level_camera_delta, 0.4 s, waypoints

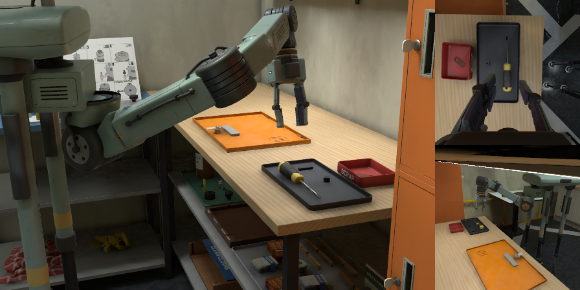R 175 323 1287, 8 96 -25, -95 0 -31, 46. Base. Camera 482, -1 29 96, 100 2 0

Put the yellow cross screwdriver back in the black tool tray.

R500499499500500500500
